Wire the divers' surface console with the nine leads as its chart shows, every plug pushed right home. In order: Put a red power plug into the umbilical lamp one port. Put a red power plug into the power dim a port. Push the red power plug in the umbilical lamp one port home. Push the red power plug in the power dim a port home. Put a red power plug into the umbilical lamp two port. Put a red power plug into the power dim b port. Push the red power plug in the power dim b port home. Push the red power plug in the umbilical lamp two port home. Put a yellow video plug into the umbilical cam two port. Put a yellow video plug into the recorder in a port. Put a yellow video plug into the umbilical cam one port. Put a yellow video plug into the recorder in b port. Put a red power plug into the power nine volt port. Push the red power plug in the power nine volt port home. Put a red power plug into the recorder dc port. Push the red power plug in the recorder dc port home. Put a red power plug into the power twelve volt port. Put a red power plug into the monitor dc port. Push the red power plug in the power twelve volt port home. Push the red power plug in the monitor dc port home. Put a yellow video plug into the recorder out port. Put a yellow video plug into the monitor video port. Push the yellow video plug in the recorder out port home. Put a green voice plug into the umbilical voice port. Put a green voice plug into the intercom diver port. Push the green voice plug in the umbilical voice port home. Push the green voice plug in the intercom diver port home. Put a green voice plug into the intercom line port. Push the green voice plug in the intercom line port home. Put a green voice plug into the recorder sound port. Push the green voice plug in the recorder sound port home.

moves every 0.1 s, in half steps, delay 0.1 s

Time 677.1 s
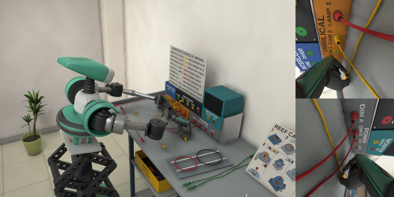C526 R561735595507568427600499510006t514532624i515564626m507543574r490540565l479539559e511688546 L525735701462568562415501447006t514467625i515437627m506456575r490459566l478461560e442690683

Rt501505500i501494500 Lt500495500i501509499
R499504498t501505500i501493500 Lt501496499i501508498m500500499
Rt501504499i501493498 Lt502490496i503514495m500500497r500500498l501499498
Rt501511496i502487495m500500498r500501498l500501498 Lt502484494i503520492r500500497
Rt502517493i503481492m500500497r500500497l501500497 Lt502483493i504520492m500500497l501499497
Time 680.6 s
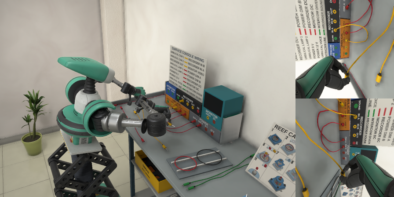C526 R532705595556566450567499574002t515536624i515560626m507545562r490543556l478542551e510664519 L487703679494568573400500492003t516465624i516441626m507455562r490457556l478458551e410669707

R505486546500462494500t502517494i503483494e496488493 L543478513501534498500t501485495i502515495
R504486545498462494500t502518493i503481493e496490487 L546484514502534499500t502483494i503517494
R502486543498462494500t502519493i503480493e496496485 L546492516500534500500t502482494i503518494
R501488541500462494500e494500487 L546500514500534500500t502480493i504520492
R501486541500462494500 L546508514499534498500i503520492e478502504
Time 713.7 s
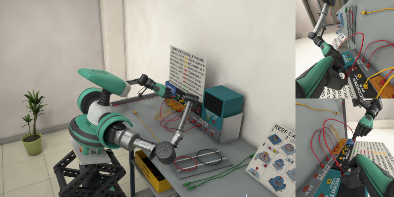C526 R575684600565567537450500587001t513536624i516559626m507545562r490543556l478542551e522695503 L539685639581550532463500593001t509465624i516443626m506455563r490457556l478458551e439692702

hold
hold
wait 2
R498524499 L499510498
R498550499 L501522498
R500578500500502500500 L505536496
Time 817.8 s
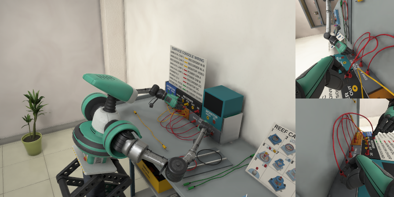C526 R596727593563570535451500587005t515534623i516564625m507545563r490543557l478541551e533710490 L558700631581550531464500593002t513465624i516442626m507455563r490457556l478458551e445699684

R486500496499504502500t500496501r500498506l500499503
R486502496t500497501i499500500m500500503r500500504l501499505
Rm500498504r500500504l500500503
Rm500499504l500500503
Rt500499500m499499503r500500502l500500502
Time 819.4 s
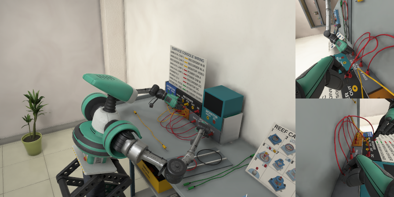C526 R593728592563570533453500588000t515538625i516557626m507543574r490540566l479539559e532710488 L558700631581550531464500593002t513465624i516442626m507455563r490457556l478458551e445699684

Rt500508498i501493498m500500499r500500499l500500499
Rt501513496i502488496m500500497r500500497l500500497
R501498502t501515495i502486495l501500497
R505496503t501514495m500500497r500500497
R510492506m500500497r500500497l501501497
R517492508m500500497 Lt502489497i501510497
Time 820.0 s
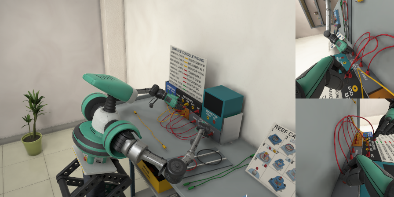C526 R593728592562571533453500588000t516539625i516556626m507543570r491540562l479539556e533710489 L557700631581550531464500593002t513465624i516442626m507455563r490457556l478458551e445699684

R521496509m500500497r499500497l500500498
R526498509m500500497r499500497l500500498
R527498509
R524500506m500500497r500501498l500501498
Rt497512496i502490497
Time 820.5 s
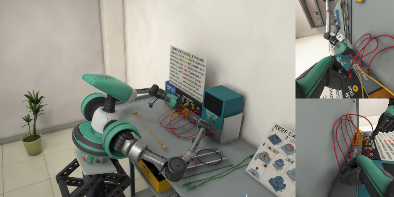C526 R595726594562571533452500588000t519539625i516555625m507544566r490540558l479540553e534710491 L557700631581550531464500593001t513465624i516441626m507455563r490457556l478458551e445699684

Rt497510497i501491498m500501499r500502499l500501500
hold
Rt497510497i501492497m500500502r500501501l500500501
R516502504t497505498i501497498m500499503r500499502l500500502
R513502503t496496499i499506500m500499505r500499504l501499504
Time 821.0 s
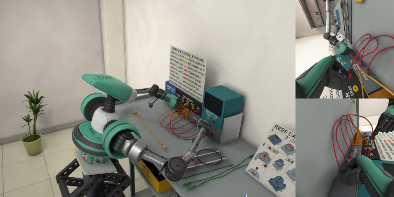C526 R595726594562571533452500588000t519538625i517554626m507544565r490542558l478541553e534710491 L557700631581550531464500593001t513465624i516441626m507455563r490457556l478458551e445699684

R507502502t496490499i498511500m499500506r500497504l500499503
R502500501t496489499i498512500m499500506r500499506l501498504
R498500501t497491500i498509500m500500505
R493494498t499497500i499503500m500500502r500501503l501499502 L501498498
R485478492m500500501l500500501e498484486 L504490486501498502500
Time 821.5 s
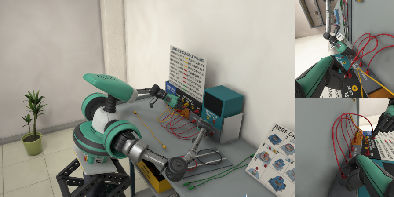C526 R595727594563571533453500588014t515526624i515567625m506543574r490540565l479539558e534710491 L558701631581550531464500593001t513465624i516441626m507455563r490457556l478458551e445699684

R475458486t500501500i500499500l500500501 L511484474
R460438476500498500500 L521474457497496505500
R451428468 L528468444496496507500
R458422454500496500500 L534462436498496507500
R473420441502496499500 L535464434498496507500e567464456
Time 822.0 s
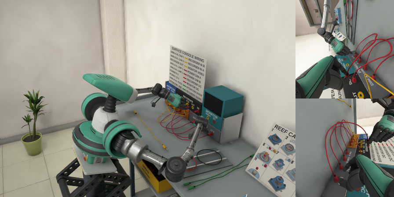C526 R586713588563570534452501588013t515527624i515567625m506543574r490540566l479538559e531703482 L563695621578554532462500592001t513465624i516441626m507455563r490457556l478458551e458694677

R493422431502494499500 L536474429496496507500e563466451
R510426424 L536484429496494507500i502512496
R519428420500496500500 L538496429496494507500t501490497i502511497
R520436417500496500500 L538510429496496507500t501488496i502513496
R523448411500494500500 L537520431496496507500t501489496i502512496
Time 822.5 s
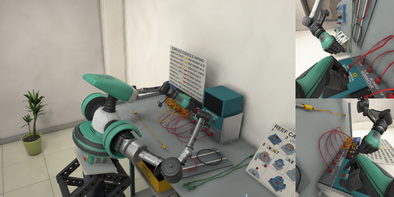C526 R586693569562569537448500586013t515527624i515567625m506543574r490540566l479538559e526696474 L573691603572561534457500590001t513465624i516442626m507455563r490457556l478458551e474688662

R525462404 L535528434496496507500t502487496i502514496
R524480400500496500500 L535534438496496507500t502485495i502515495
R526498399502496499500 L537536446496496507500t503483494i503517494
R532512408502496499500e473484472 L542538472495496505500t503481493i503519492
R539524425500496500500 L547538497495496505500t503479493i503520492
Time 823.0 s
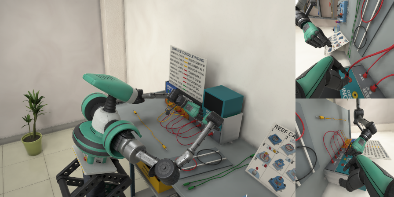C526 R593687543561568540445500583013t515527624i515567625m506543574r490540566l479538559e519692466 L582700587565567534454500589001t513465624i516442626m507455563r490457556l478458551e483689647

R545530467500496500500 L544530515e510502478
R547534505 L534518517499500502500t504480493e504490486
R544524523 L528508517i504520492e502484491
R533510520 L520502513t503486495i503514495e502486493
R515502510 L510502507t503490497i502510497
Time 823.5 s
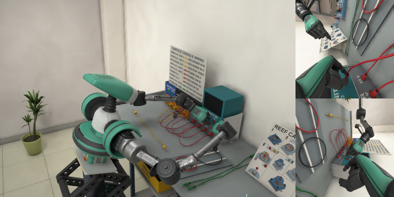C526 R604694539559569542443499582013t515527624i515567625m506543574r490540566l479538559e525695472 L592706590563570534453500588001t512464624i517442626m507455563r490457556l478458551e485687643

hold
R499498502 Li500510497
hold
hold
R500500500
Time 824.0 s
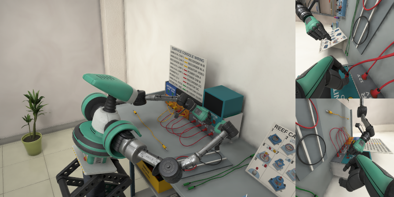C526 R606694540560568542443499582013t515527624i515567625m506543574r490540566l479538559e525696473 L593706591563570534453500588001t513465624i516441627m507455563r490457556l478458551e485687642

L502500501
L507500504e501490496
L512498505e502486493
L512496505501500498500e501486496
L510500506e501490496
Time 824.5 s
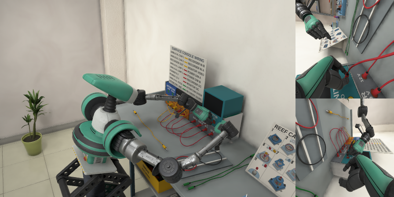C526 R606694540560568542443499582013t515527624i515567625m506543574r490540566l479538559e525696473 L595706591563570534453500588001t513465624i516441627m507455563r490457556l478458551e485685641

L512498505e500488494
L507498504e501488496
L505502505e499490498
L504500507t501489496i502512496
Lt500487496i502514495
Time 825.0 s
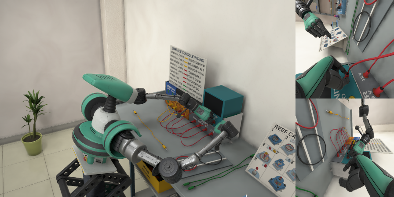C526 R606694540560568542443499582013t515527624i515567625m506543574r490540566l479538559e525695473 L597706592564569534453500588001t515464624i516441627m507455563r490457556l478458551e485682641

Lt500485495i503516494
Lt501483494i503517494
Lt501481493i503518493
Lt502479492i503520492
hold
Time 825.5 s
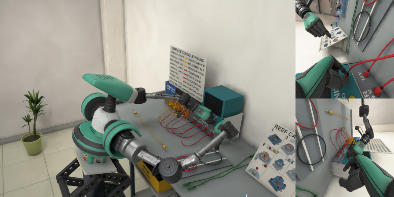C526 R606694540560568542443499582013t515527624i515567625m506543574r490540566l479538559e525696473 L597706593564569534453500588001t514464624i516442626m507455563r490457556l478458551e485682641

L503500503t502480493
L503500503500498500500
L506500507e499492498
L507500509e499488498
L509500510e498490499
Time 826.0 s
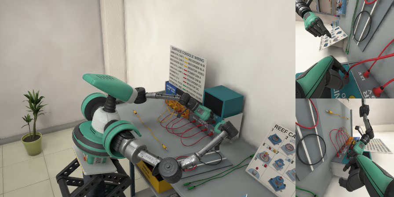C526 R606694540560568542443499582013t515527624i515567625m506543574r490540566l479538559e525696473 L597706593563569534452500588001t514464624i516442626m507455563r490457556l478458551e485681640

L509500510499498498500e499492498
hold
hold
hold
hold
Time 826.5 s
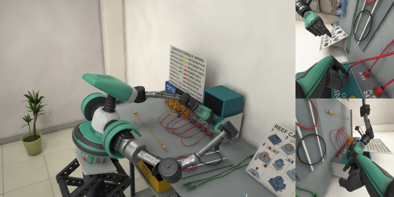C526 R606694540560568542443499582013t515527624i515567625m506543574r490540566l479538559e525695473 L597706593564569535452500588001t514464624i516442626m507455563r490457556l478458551e485680640

L504502507t500490497i502510497
L504500505t499500500i500501500
L503500503t500501500i500499500
L502500501t500501500i499499500
L499500498t500502500i499498500
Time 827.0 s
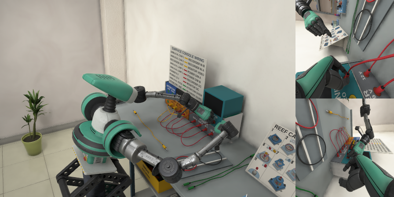C526 R606694540560568542443499582013t515527624i515567625m506543574r490540566l479538559e525695473 L598706593564569535452500588004t514466625i516440627m507455563r490457556l478458551e485680640

L497498497t500502500i499498500
L490498494501500502500t500506500i499493499m500501504r500502504l501502502
L485500492499502502500t501505500i500495499r500501503l501503503
L483502492499502502500t501502500i500497499m500501507r500502507l500502505
L483502492499502502500r500500504
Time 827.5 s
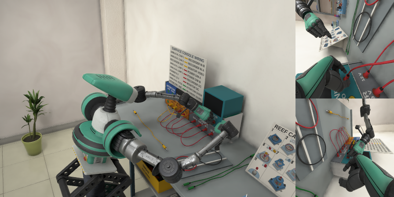C526 R606694540560568542443499582013t515527624i515567625m506543574r490540566l479538559e525695473 L595706592563570534452500588012t515472625i515435626m507456567r490459560l479461554e484679642

Li500501500m500499504r500500504l501500503
Lm500500502r500500502l501500502
Lm500500502r500500502
Lm499500502l500500502
Lm499500502r500501501
Lm500500502r500501501
L498498499r500501501
hold
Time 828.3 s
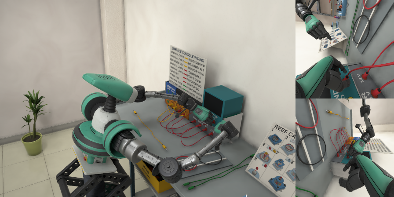C526 R606694540560568542443499582013t515527624i515567625m506543574r490540566l479538559e525695473 L594706591563570533453500588010t515471625i515435626m506456574r490460565l479461559e484679642

hold
hold
L500502500
L499504502t500496500i500504500
Lt500494500i500506500
Li500506500
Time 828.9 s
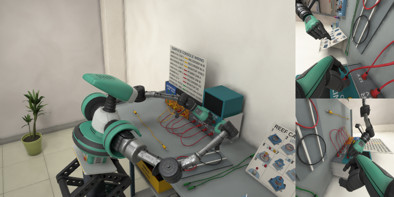C526 R606694540560568542443499582013t515527624i515567625m506543574r490540566l479538559e525695473 L594706591563570533453500588006t515468625i515439626m507456574r490460566l479461559e484680643

Lt500495500i501506500
Lt500495500i501506500
Lt500495500
Lt501496498i501505498
Lt501494497i501506497m500500497r500500498l500499498
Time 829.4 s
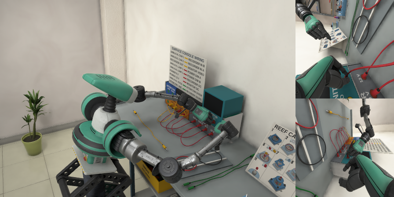C526 R606694540560568542443499582013t515527624i515567625m506543574r490540566l479538559e525695473 L594706591563570533453500588000t515464625i516444626m506456574r490460566l479461559e484680643

L502498501r500500497l501500497
L505498503t500493498i500506498m500500497r500500497l501500497
L510496506m500500497r500500497l500500498
L513498511t500492498i501507498m500500497l500499498
L517500516t499491498i501508498m500500497r500499497l500499498
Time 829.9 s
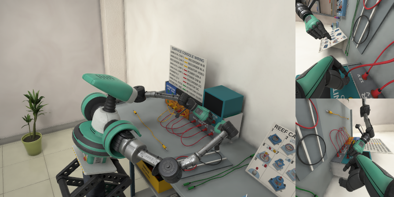C526 R605694540560568542443500582013t515527624i515567625m506543574r490540566l479538559e525695473 L595706591563571533453500588000t517463624i516445625m507456569r490460561l479460555e484680641

L520502519m500500497l500499498
L521502523
L519504524t498492498i501509497r500499499
hold
hold
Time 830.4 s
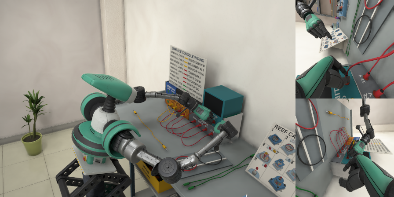C526 R605694539560568542443499582013t515527624i515567625m506543574r490540566l479538559e525695472 L595705591563571532454500589000t519463625i516445626m507456566r490458559l478459553e485680640

L516508527m500500501
L516510529
L514510529
L513508523
hold
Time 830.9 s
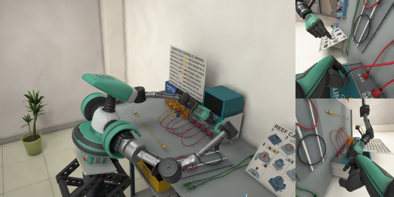C526 R605694540560568542443499582013t515527624i515567625m506543574r490540566l479538559e525695473 L596706592563571532454501589000t518463625i516445626m507456567r490458559l478459553e485681641

hold
L513506523
L512504520t498493498i501507498r500500501l501500501
R503502503 L509504516t497500499i500499499m500500502r500501503l500500502
L507502510t497507499i499492499m500499504r500503504l500500503
L506500507t498509500i499489500m500501506r500502504l500500503
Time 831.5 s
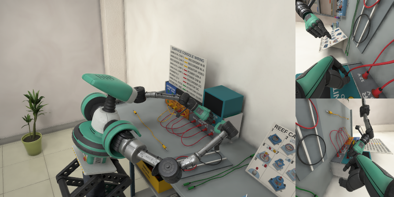C526 R606694540560568542443499582013t515527624i515567625m506543574r490540566l479538559e525695473 L596706592563571533453500589000t517464624i516443625m507456569r490460562l478460555e485681641

L502500501t498510500i499489500
L496498495t499505500i499494500r500500502l500500502
R494498502500504500500 L488486489i500498500
R484496509500510500500 L480466487500498500500i500501500r500499502l500501502
R473496516499518498500 L462452482500492500500t500499500e489460512
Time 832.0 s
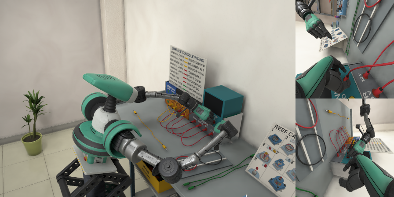C526 R605694541561569540446499584013t515527624i515567625m506543574r490540566l479538559e524695471 L594703591563570534452500588014t515473624i515433625m507457574r490461565l478460559e484679642

R463496523499526498500 L440444473500482500500
R456494529500530500500 L427452485500472500500
R455494531500532500500 L426468519500468500500
R457496531500532500500 L434484552500468500500
R457496533500532500500 L440494569501470502500
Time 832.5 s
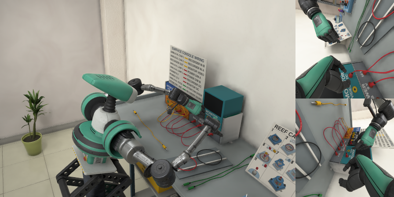C526 R594693547570568522470500595013t515527624i515567625m506543574r490540566l479538559e515690462 L577693593554570547434501575012t515472624i515434625m507457574r490460566l478461560e478668650

R457496531500532500500 L443498572501472502500e464478548
R457496531500532500500 L445498572502472501500
R457494531500532500500 L443498572502472501500
R457494531500532500500 L443498572501470502500
R457496531501532502500 L444498574501470502500
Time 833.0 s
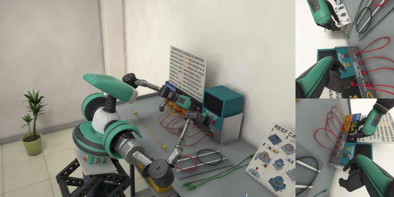C526 R583693555573568500499501600013t515527624i515567625m506543574r490540566l479538559e515690462 L562693612540570559417500556012t515472624i515434625m507457574r490460566l478461560e468664662

R459496532501532502500 L446498573501472502500e462490534
R459496532500532500500 L446500573501472502500e456488535
R459494530499532498500 L443498572501472502500
R459494530500532500500 L443498572502470501500
R459496532500532500500 L444498574502470501500
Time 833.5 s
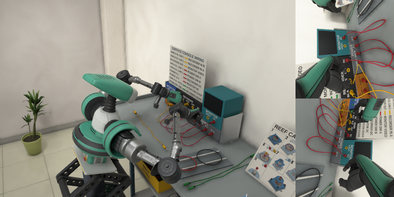C526 R572691562570569480527500596013t515527624i515567625m506543574r490540566l479538559e527695474 L546692631524569568406500533012t515472624i515434625m507457574r490460566l478461560e457662671

R459496532500532500500 L446500573501472502500
R459496532498532501500 L446498573501472502500e454498528
R459494530498534501500e543484586 L444498574501472502500e453498524
R459494530498534501500e535470581 L443496572500472500500e453502524
R459494530498532499500e523442568 L443498572500472500500e454508521
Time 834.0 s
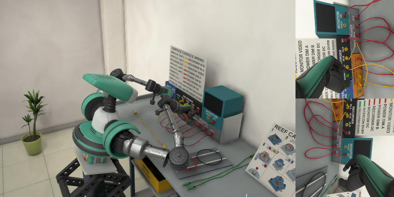C526 R561691570561569460555500584013t515527624i515567625m506543574r490540566l479538559e539693496 L531692651506569572400500508012t515472624i515434625m507457574r490460566l478461560e444663679

R459494532499530498500e509396547 L446496573502472501500e457506523
R459494530500532500500e491364536 L446498573502472501500e454508519
R460494528500532500500e478362541 L445498572500472500500e453510517
R462494527500532500500e469376550 L443496572500470500500e454510515
R464494529500532500500e462392556 L443498572501470502500e454512515
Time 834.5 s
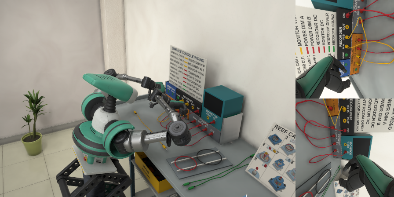C526 R550690577547568444576501565013t515527624i515567625m506543574r490540566l479538559e536662509 L516691671487569571402500482012t515472624i515434625m507457574r490460566l478461560e431666684

R464494529502532499500e457406562 L446498573502472501500e454514513
R462494527502532499500e456420564 L446498573502472499500e453518509
R465494524500528500500e458438558 L450496566502474499500e459514510
R472496520500522500500e465458545 L459498553501480502500e467512507
R483498513502514499500e477476529 L473498537501486502500e478508504
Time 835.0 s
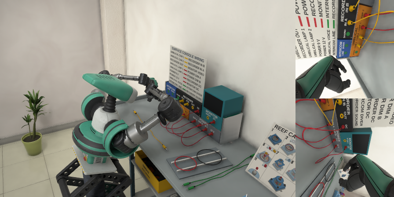C526 R541689584531568433591500542013t515527624i515567625m506543574r490540566l479538559e525643524 L502691689471568567408500460012t515472624i515434625m507457574r490460566l478461560e420670687

Re491490511 L488498516
hold
R499500498501500502500
hold
hold
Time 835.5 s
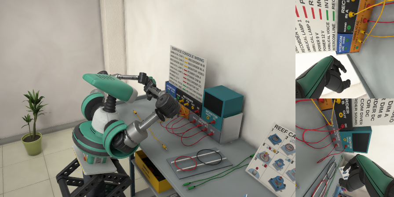C526 R540689584529569433592500540013t515527624i515567625m506543574r490540566l479538559e524642525 L500690691469568566410500457012t515472624i515434625m507457574r490460566l478461560e419670687

B495499499
B483499498
B468499496
B459500495
B461500495
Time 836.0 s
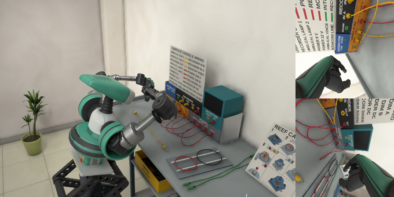C526 R531689577528569433592501539013t515527624i515567625m506543574r490540566l479538559e514642519 L492691684469568566409499458012t515472624i515434625m507457574r490460566l478461560e411670681

B474500497
hold
hold
hold
hold
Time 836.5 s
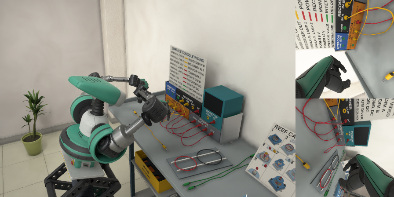C526 R526689574527568432592501539013t515527624i515567625m506543574r490540566l479538559e509642515 L488691681469568566409499459012t515472624i515434625m507457574r490460566l478461560e406670679

hold
hold
hold
hold
hold
